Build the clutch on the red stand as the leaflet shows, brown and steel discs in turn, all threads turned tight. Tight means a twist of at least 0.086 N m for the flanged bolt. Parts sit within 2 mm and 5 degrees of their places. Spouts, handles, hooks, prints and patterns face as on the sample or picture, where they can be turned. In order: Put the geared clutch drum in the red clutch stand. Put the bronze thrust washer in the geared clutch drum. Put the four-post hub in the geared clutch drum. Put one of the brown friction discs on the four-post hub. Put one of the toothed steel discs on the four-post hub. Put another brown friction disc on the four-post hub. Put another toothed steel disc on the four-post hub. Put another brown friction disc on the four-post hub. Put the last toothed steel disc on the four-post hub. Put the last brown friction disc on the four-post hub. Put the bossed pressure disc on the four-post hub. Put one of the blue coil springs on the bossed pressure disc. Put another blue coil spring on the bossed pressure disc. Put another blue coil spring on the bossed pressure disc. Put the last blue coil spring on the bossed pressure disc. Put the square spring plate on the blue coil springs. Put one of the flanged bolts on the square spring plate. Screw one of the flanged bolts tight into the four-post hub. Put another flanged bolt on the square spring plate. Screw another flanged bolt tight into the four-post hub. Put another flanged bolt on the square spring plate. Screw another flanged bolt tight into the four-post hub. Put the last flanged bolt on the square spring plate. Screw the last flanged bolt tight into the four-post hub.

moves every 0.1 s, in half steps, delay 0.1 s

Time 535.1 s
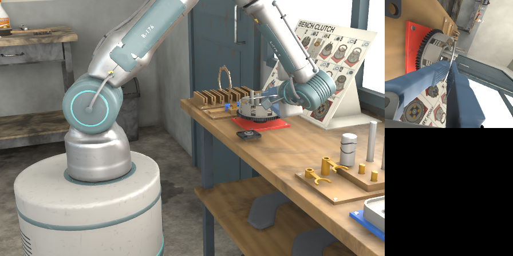C519 R551590587472530591490404528004e508498526

R499500498463500487500
R496502502448500480500
R495502503440500478500
R498504501437500479500
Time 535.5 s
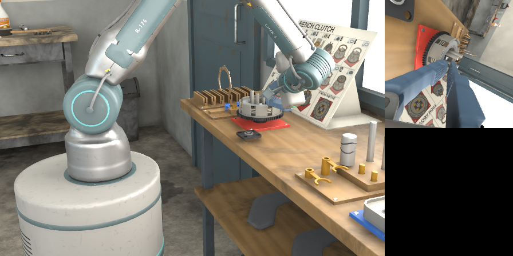C519 R551591586476556579481417553005e495488530

R500504500437500479500
R501502497439500478500
R499500498439500478500
R500498500447502481500
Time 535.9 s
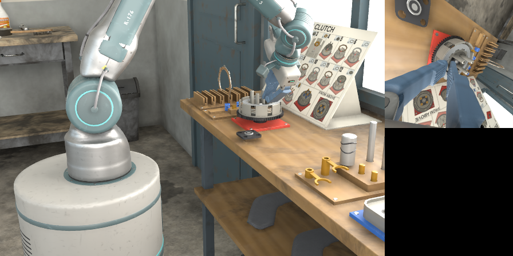C519 R551592586486587546471452583005e482482537

R501498502457502485500
R500498500473502491500
hold
R496498497497500499500
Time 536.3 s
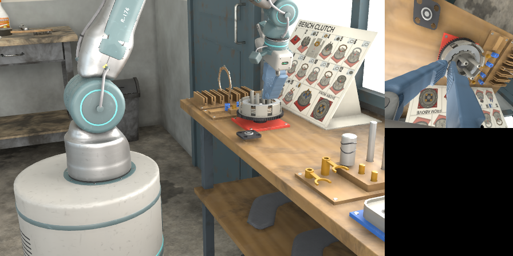C519 R551592586494597522469478593005e479481541

hold
R497498499
R498486501500488500500
R495466504499466498500
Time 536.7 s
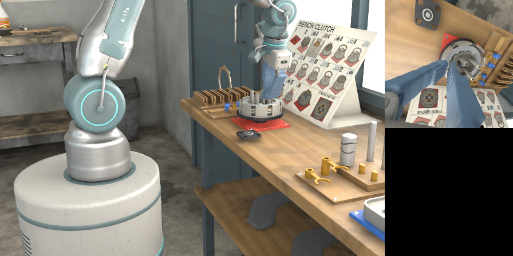C519 R551592586494598521469478592005e479481541

R493448508496440497500
R490438511496420497500
R491438513495408498500
R491444518495404498500
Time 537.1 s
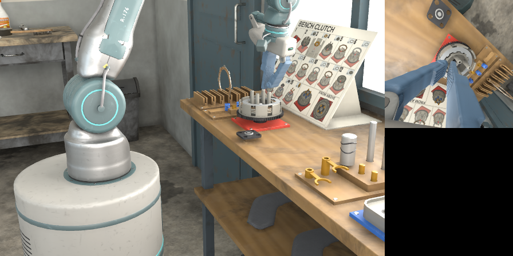C519 R550581588488598515430481569005e478481543

R488452521496402497500
R486460527497402499500
R485466529499402498500
R486478536499404498500
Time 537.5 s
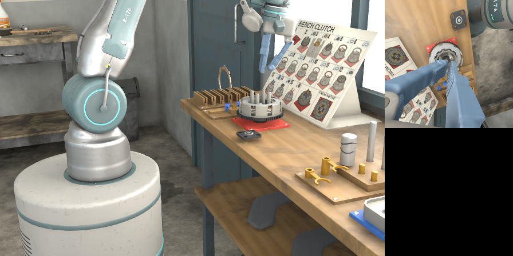C519 R548572593484599502402484508005e479482547

R485492538501404497500
R483508539501402497500
R486520536502402499500
R488530530502404499500
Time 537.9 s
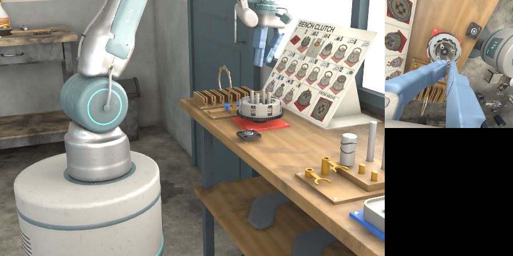C519 R545572601488599492419485443005e478484553

R491538527504404500500
R491544522504404500500
R493550519506404499500
R494558516506404499500
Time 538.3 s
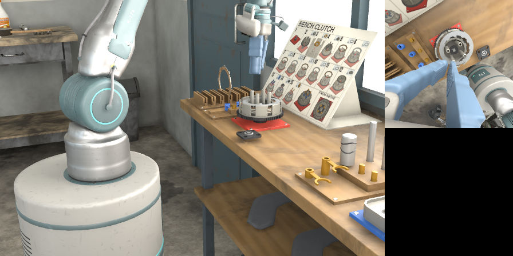C519 R543581606495599488474487404005e478485557

R495556513504416500500
R497546508504438500500
R497530504503462501500
R497512499503482501500
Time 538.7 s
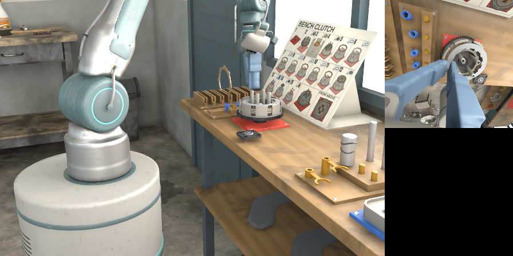C519 R543592609500600490527491404005e478486559

hold
R499496498
hold
hold
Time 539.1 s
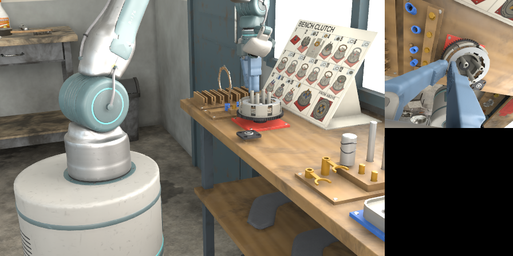C519 R543593609500600491531492405005e478486559

hold
R500498496
hold
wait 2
R499510498
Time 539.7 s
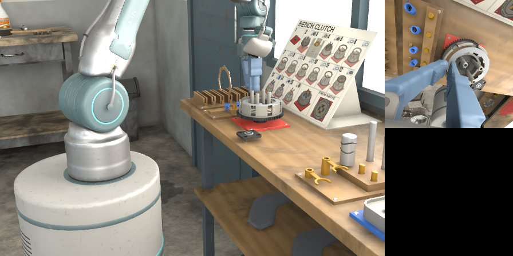C519 R543593609500600491531492405005e478486559

R499522498499502498500
R499524498
R498512501500498500500
R496504502
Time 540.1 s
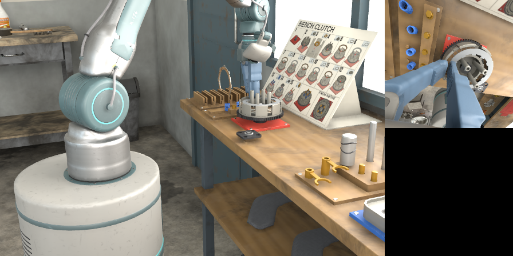C519 R543597609501600491531491405005e480487560

R495500504500496500500
R495498504500496500500
R495496504500496500500
hold
